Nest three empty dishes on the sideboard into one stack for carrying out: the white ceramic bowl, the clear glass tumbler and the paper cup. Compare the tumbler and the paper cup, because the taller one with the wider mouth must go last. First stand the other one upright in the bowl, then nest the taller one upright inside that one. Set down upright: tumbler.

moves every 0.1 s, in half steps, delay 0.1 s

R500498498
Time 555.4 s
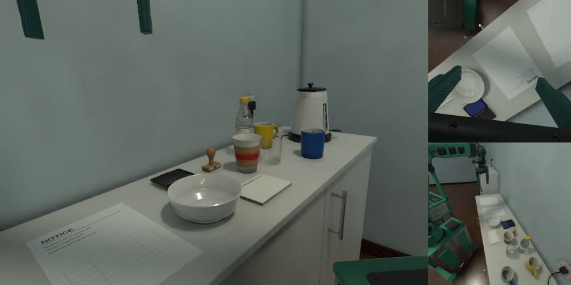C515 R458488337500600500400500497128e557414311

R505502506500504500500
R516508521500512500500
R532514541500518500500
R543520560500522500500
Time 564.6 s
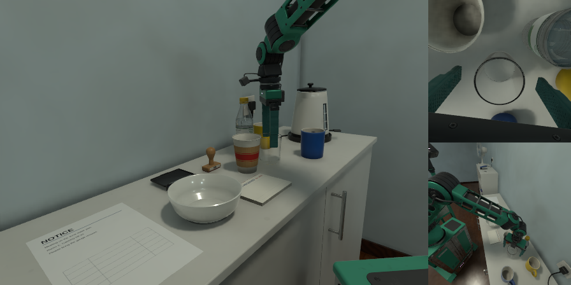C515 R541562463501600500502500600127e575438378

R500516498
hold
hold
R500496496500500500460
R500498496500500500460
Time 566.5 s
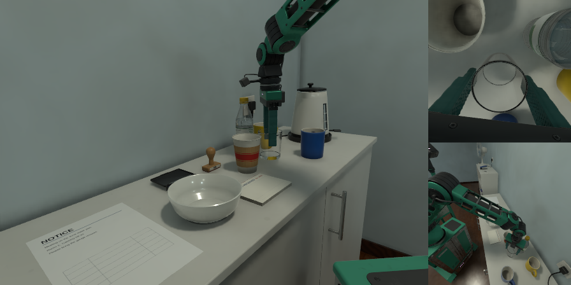C515 R541561463501600500502500600079e575437377

R497388492
R488398481
R479410466
R467432447
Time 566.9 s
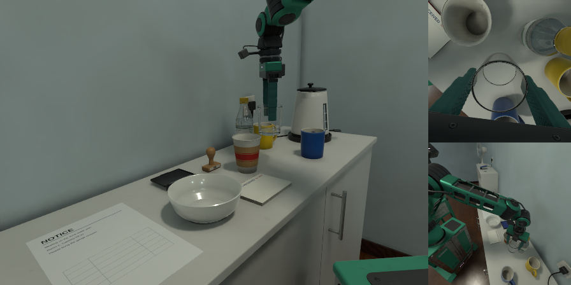C515 R540539462500600500502500600079e577431370

R458454429
R446476416e484488473
R444490409e482490475
R437494401e484490475
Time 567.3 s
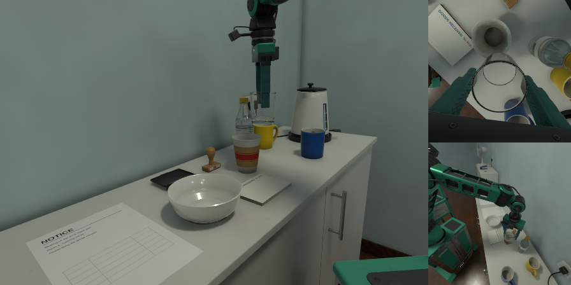C515 R533529451501600501502499600079e576424359

R439494401e486492479
R439496403e486496483
R439496401e485496485
R439496403e485498487
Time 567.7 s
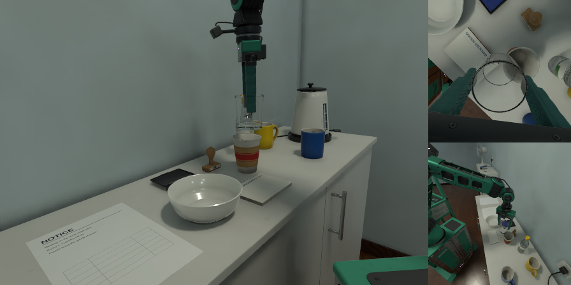C515 R520529431501600500502499600079e575419349

R437496401e483500489
R439496401e481502490
R439498403
R439500401
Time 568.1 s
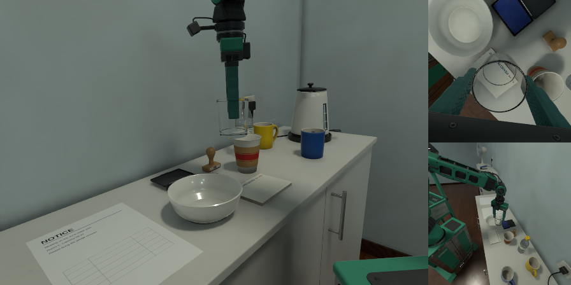C515 R505529410501600500502500600079e573416341

R444506411
R451522418
R456540430
R470558452
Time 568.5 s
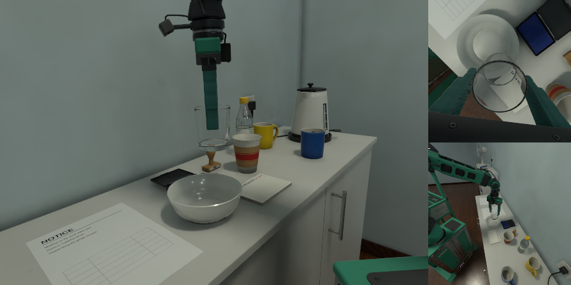C515 R493531391501600500502500600079e570415337

R481568470
R493560485
R497540492
R500520496
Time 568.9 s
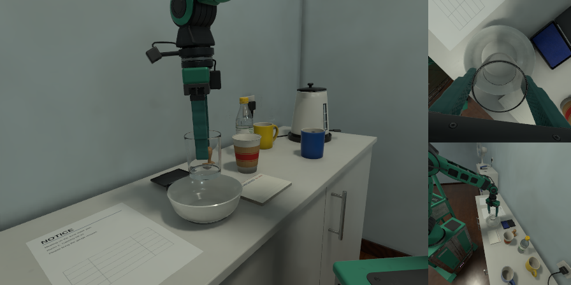C515 R489543384501600500502500600079e565418341

hold
hold
R500514498
R498534500
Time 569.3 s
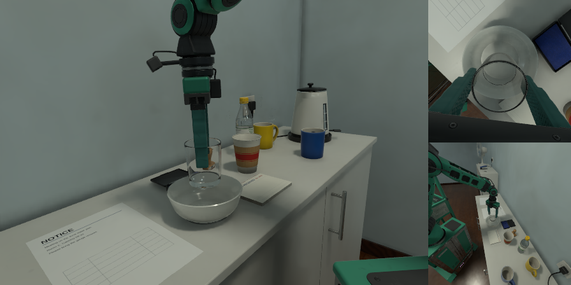C515 R488548384501600500502500600079e564419342

R498550500
R498554500
R500548498
R500538498
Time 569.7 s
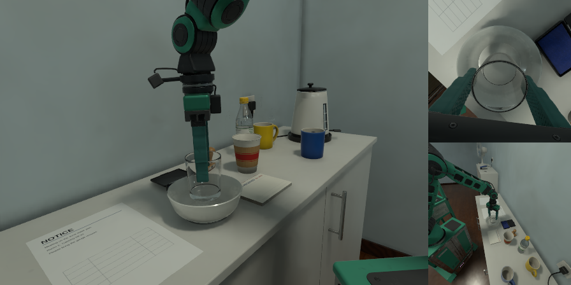C515 R488557384501600500502500600079e560422346

R500524496
R500516498
R500508498
R500506498
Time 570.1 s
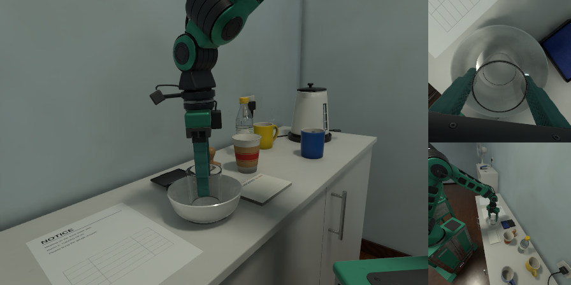C515 R488564384501600500502500600079e557425349

R500502496
hold
hold
R500502498500500500540
R502502498500500500540
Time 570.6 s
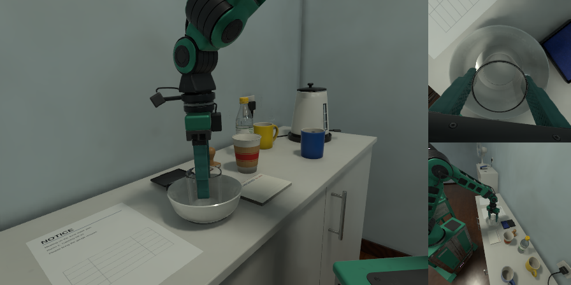C515 R488565384500600500502500600079e557425349

R502502498500500500540
R500502498500500500540
R500498498500500500516
hold
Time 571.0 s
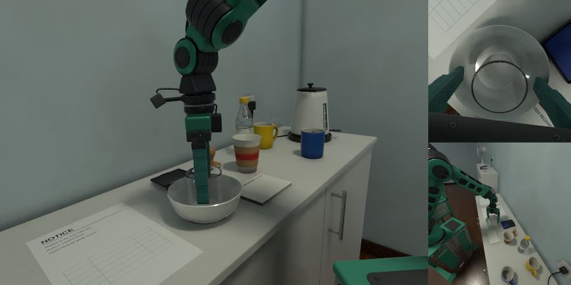C515 R488565384500600500502500600119e557425349

hold
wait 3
R500476498
R502450498
R502422500
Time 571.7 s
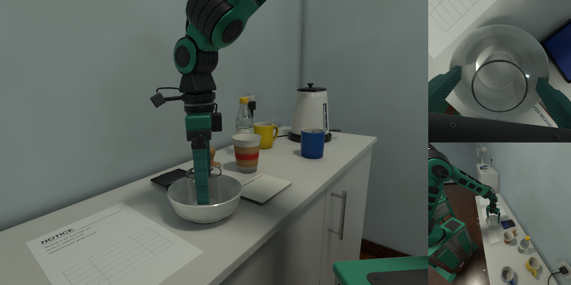C515 R488565384501600500502500600128e558425349

R505406506
R512402521500498500500
R522412540500496500500
R533438561500496500500
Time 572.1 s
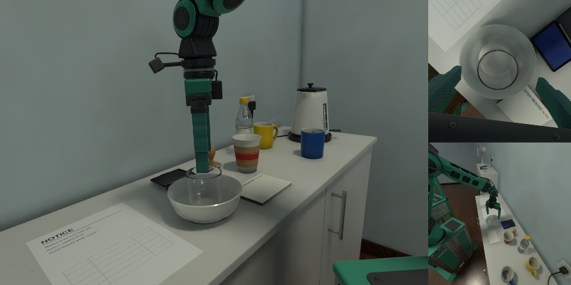C515 R489548385500600500502500600128e565419342

R541462577500496500500
R548484590500494498500
R551492598500494500500
R551500598500494500500e493526553
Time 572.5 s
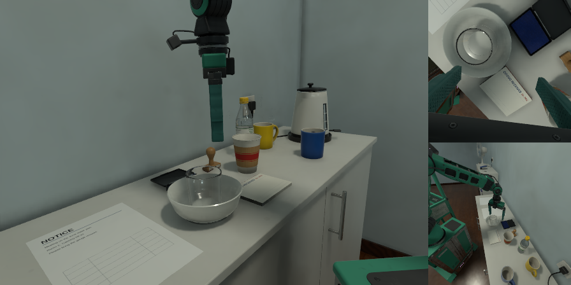C515 R496537399500600500498500600128e570418343

R555500600500494500500
R551498596500494500500
R555498600502494500500
R551504598502494500500
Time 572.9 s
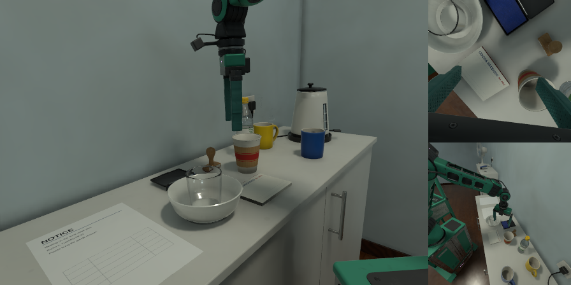C515 R507537420500600499493501600128e571421350

R548510592502494500500
R538522571
R524526542500496500500
R510518519
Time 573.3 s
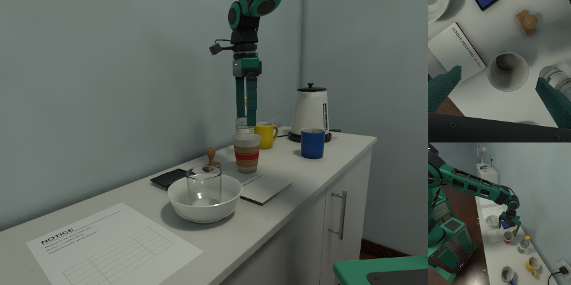C515 R519539441500600500489500599128e571426360

hold
hold
hold
R498524500
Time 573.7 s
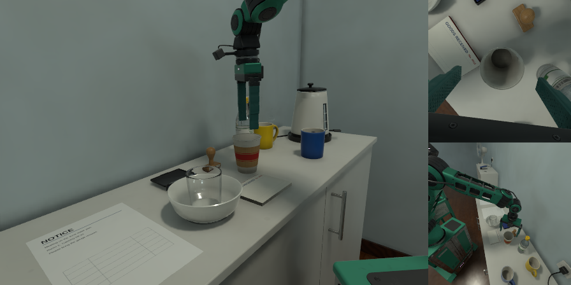C515 R520542444500600499487501599128e571427362

R496552502
R496574502
R496572500
R498564500
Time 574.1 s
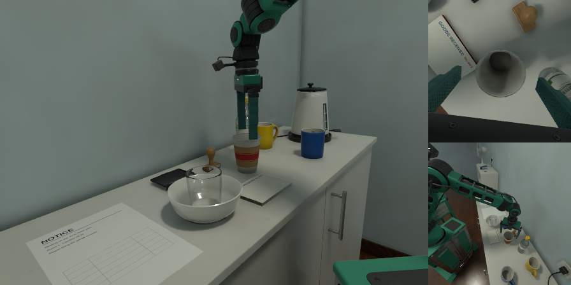C515 R520551445500600499488501599128e569430366

R498546498
R498520498
R500506496
hold
